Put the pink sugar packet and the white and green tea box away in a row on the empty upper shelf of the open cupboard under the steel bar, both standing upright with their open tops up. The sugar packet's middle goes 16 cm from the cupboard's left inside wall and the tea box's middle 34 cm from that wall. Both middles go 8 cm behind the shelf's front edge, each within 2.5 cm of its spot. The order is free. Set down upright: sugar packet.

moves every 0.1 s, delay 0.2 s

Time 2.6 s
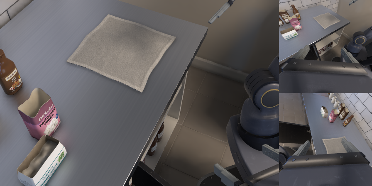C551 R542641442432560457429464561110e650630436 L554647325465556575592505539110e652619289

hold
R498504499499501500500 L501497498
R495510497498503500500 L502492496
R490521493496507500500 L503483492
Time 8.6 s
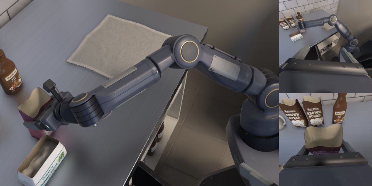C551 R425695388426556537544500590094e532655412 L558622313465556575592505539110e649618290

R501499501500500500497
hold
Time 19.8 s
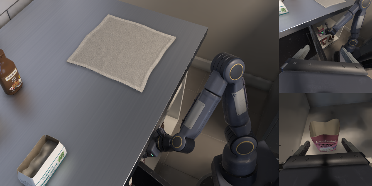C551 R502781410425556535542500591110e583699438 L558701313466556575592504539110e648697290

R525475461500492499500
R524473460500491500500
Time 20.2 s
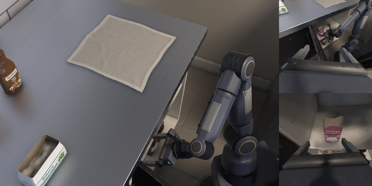C551 R514771394422556527532500595110e589697438 L558701313466556575592504539110e648697290

R521477465500492499500
R517481472500494500500
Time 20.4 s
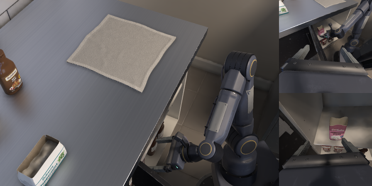C551 R518766386420557521526500597110e591697438 L558701313466556575592504539110e648697290

R512487480500496500500
R508491487500497500500
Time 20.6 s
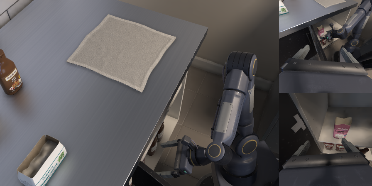C551 R522762380420557518521500598110e591697438 L558701313466556575592504539110e648697289

R504495494
hold
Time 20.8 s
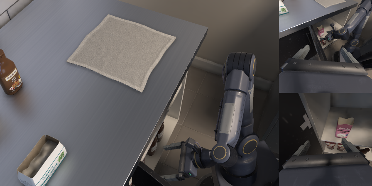C551 R524760377419557516519500598110e590697437 L558701313465556575592504539110e648697289

hold
R500500500
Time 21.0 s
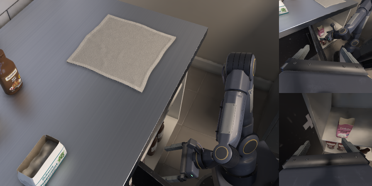C551 R524759376419557516519500598110e590697437 L558701313465556575592505539110e648697290

hold
R501499500
R501496500e499497501 L500496500e500496500
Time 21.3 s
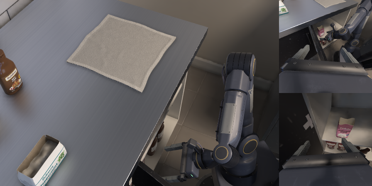C551 R524759376419557516519500598110e590697437 L558701313465556575592505539110e648697290

R501490501e499491501 L501490500e500491500
R500485501e499485501 L501484501e500484500
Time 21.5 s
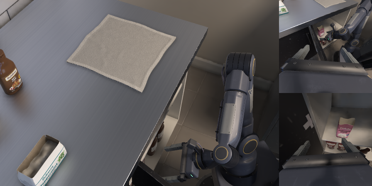C551 R524759376419557516519500598110e590696437 L558701313465556575592505539110e648697290

R500480501e500481501 L501480501e500481500
R500476500e502479501 L500476500e498479500
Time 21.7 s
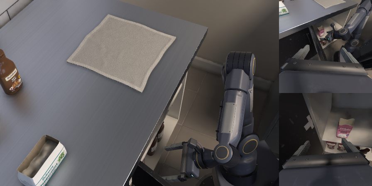C551 R524757376419557516519500598110e590693437 L558698313466556575592504539110e648693290

R501473500e503478501 L501474501e498478500
R501475500e502479501 L501475501e499479500
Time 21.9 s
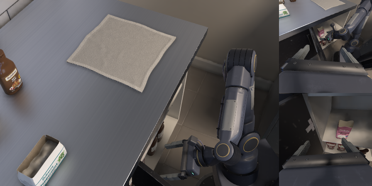C551 R524752376419557516519500598110e590689437 L558694313465556575592504539110e648689290

R500478501e501480501 L501477500e499479500
R500480501e500480500 L501480500e500480500
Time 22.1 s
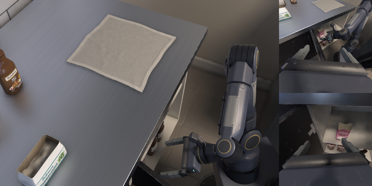C551 R524746376419557516519500598110e591684438 L558688313466556575592504539110e647684290

R501479500e500479500 L501479501e500479500
R501480500e499479500 L501480501e501479500
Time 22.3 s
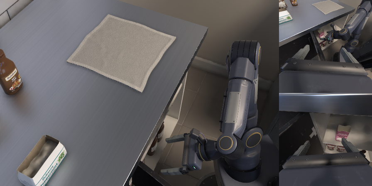C551 R524742376419557516519500598110e591680438 L558683313465556575592504539110e647680290

R501479500e500479500 L501479500e500479500
R500480501e500479500 L501479500e500479500
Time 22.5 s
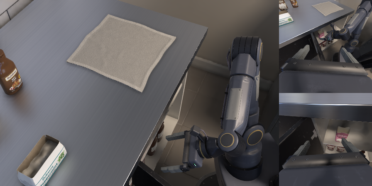C551 R524738376419557516519500598110e591676438 L558679313466556575592505539110e647676290

R501479501e500480501 L501479501e500479500
R501478500e500479501 L500479501e500479500
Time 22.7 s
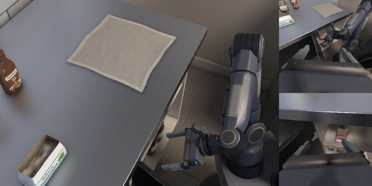C551 R524733376419557516519500598110e591671438 L558675313465556575592505539110e647671290

R501479500e500479500 L500479500e500479500
R500479500e500479500 L501478500e500479500
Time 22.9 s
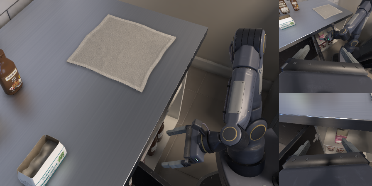C551 R524729376419557516519500598110e591667438 L558670313466556575592504539110e647667290

R500480501e499480500 L501480501e501480500
R501478501e500479501 L501478501e500479500
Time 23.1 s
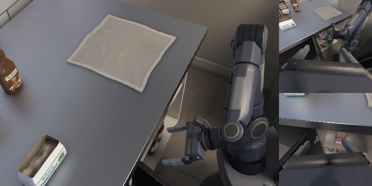C551 R524724376419557516519500598110e591663438 L558666313465556575592505539110e647662290

R501478501e500478500 L501478501e500478500
R501478500e500478500 L501478501e500478500
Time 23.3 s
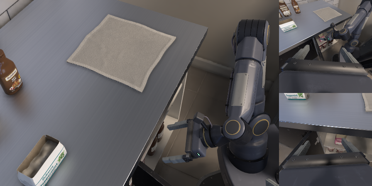C551 R524720376419557516519500598110e591658438 L558662313465556575592504539110e647658290

R501480500e499479500 L501481500e501479500
R500485500e497480499 L501485500e503480500
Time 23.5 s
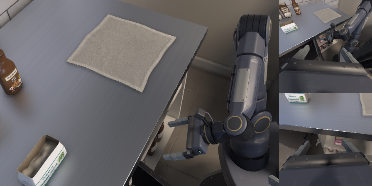C551 R524715376419557516519500598110e591653438 L558657313466556575592504539110e647653290

R500491500e497486499 L501491501e502486500
Re498494500
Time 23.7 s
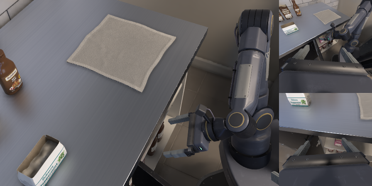C551 R524711376419557516519500598110e590649437 L558653313466556575592504539110e648649290

R501499501
L501498500
